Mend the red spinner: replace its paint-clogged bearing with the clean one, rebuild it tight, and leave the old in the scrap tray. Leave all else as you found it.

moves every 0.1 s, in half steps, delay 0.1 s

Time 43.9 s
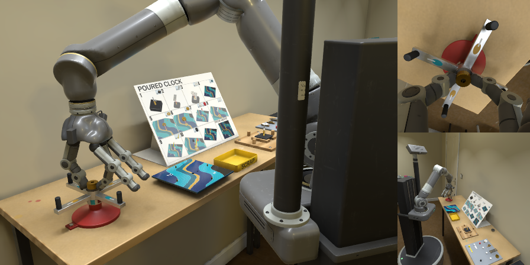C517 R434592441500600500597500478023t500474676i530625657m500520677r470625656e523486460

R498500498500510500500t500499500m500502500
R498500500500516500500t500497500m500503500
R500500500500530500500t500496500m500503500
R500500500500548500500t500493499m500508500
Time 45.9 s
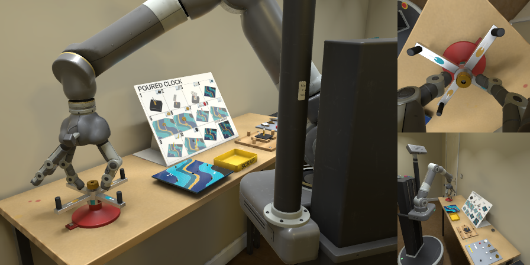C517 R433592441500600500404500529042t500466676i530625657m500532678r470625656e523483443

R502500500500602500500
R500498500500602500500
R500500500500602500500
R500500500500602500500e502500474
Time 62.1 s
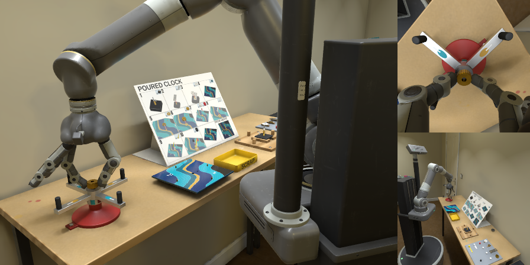C517 R433591442500600501401500483021t500477676i530626655m500522677r470622659e524483444

R501498492498400500500
R501498492500400500500
R503498492500400498500
R503498492500400498500e497502512
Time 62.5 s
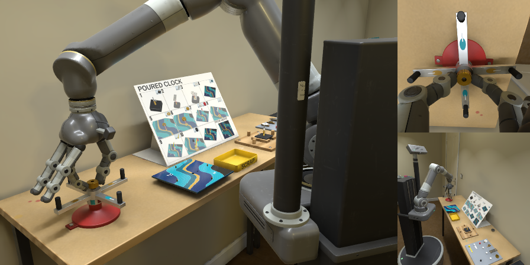C517 R433591442500600501450500413021t500477676i530626655m500522677r470622659e524483450

R503498492500400500500e499502510
R505498492498400500500
R504498494500400498500
R504498496500400498500
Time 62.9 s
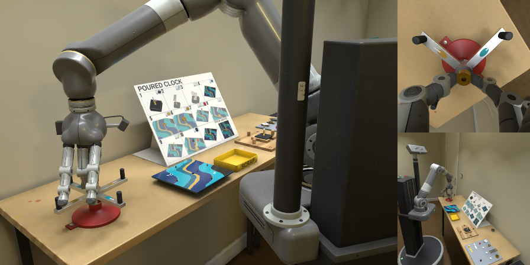C517 R433591441499600500526501403021t500477676i530626655m500521677r470622659e524484453

R504498496500400498500
R504496498500402500500
R504496498500412500500
R504496498500424500500
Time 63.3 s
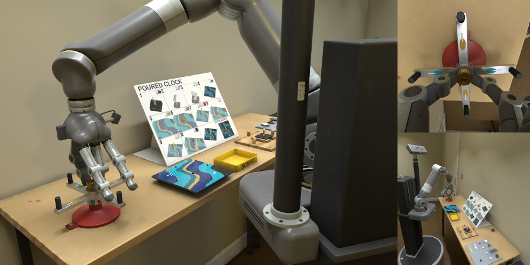C517 R433591441499600500585501447021t500477676i530626655m500521677r470622659e524485458

R502496500500446498500
R502494500500466498500
R502496500500474500500e498508526
R502496500500476500500e494522560
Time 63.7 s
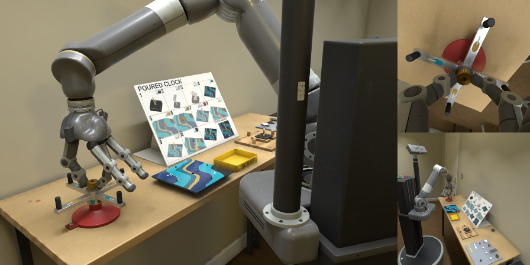C517 R433591441500600500597500475021t500477676i530626655m500521678r470622659e523486460

R502496500500476500500e489538583
R502494500500478500500e486550593
R502492502500486500500e492538564
R500492502
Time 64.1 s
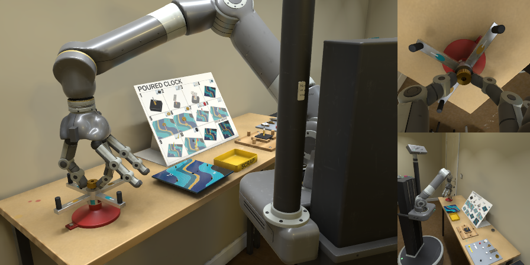C517 R433591441500600500600500493021t500477676i530626655m500522678r470622659e521496479

hold
hold
R500498502
R500500502
R502500502
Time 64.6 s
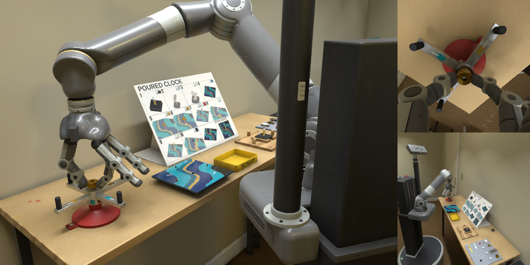C517 R433591441500600500600500493021t500477676i530626655m500522678r470622659e520496479

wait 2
R500500502500502500500t500507498m500489497r500502499
R500500502500506500500t500501500m500499500r500501500
R502500502500510500500t500498500m500501500
R502500502500516500500t500497500m500502500
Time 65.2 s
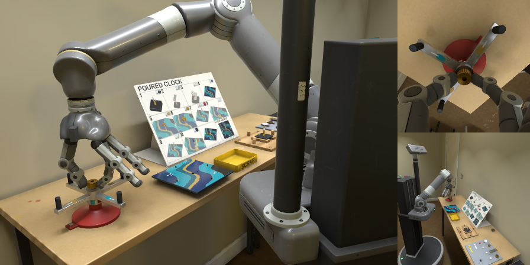C517 R433591441500600500599500489024t500476676i530626655m500523678r470623658e520496479

R502502500500530500500t500496499m500503499r500499501
R500502500500550500500t500492499m500508499
R500500500500572500500t500491500i500499501m500507500r500501499
R500498498500588500500t500494500
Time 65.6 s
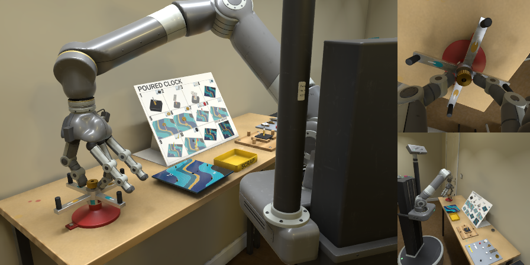C517 R433591441500600500592500461035t500470676i530626655m500529678r470623659e521495478

R502500498500594500500r500502498
R500500500500596500500i500499501m500501500
R500500500500596500500r500503497e505488484
R500498500500596502500
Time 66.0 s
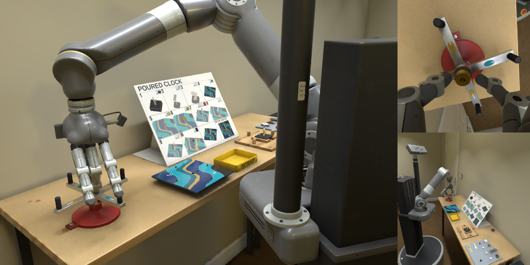C517 R433591441500600500533500406042t500466676i530625656m500532678r470622659e522491472

R502498500500596502500
R502500500500596500500r500504496
R500500500500596500500
R500500500500596500500
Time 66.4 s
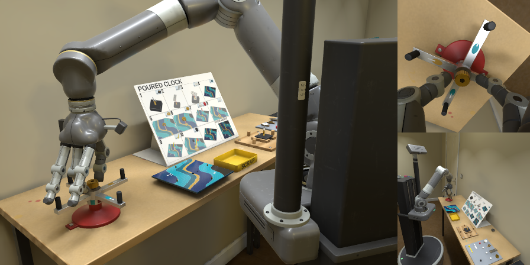C517 R433591441500600501459500409042t500466676i530625657m500532678r470622659e522488466

R502498500500596500500
R502498500498596500500
R500500500500596502500
R500500500500592500500
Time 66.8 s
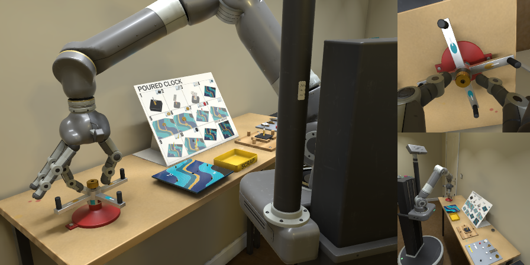C517 R433591441500600500408500461042t500466676i530625657m500532678r470622659e523486461

R500500500500576500500
R500500502500558500500
R500498500500532500500
hold
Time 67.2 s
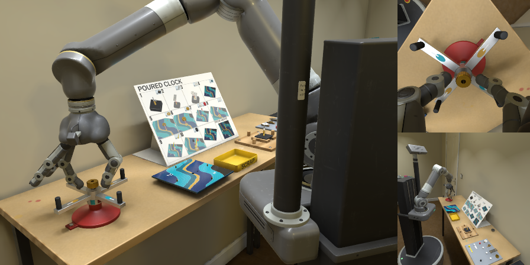C517 R433591441500600500400500506042t500466676i530625657m500532678r470622659e523485458

hold
hold
R502500502t500505500m500495500r500503497
hold
Rm500495500
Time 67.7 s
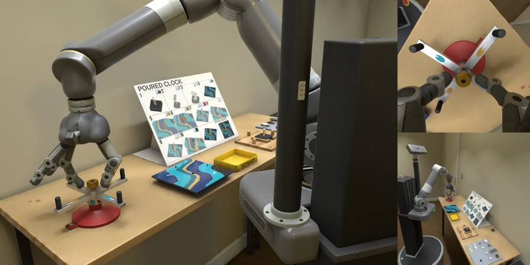C517 R433591441500600500400500505036t500469676i530625657m500528678r470621660e523485458

Rt500504500m500495500r500503497
Rt500504500m500495500
Rt500504500m500495500
Rt500504500m500495500
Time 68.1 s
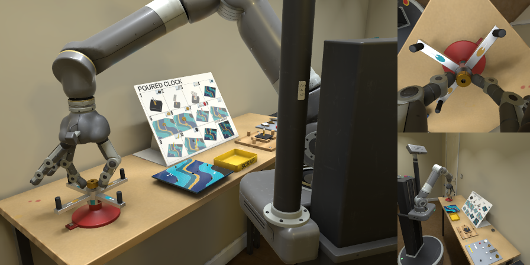C517 R433591441500600500400500505025t500474676i530625657m500523678r470621661e523485458

Rt500504500m500501500
Rt500502499i500499501m500495498
Rt500507497i500494505m500487495r500501499
Rt500512496i500493506m500479492r500497503
Rt500513496i500492506m500478492r500494505
Ri500506495m500479492r500503497
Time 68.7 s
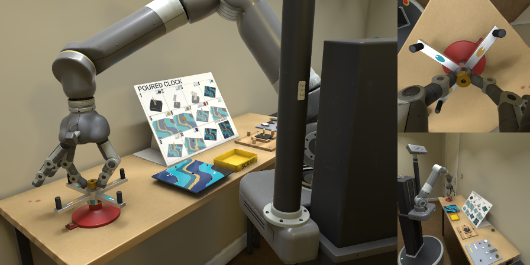C517 R433591441500600500400500505022t500476675i530618662m500521677r470617664e523485458

Rr500503497
Rr500503497
Rt500512495
Ri500502498r500503497
Ri500502498r500503497
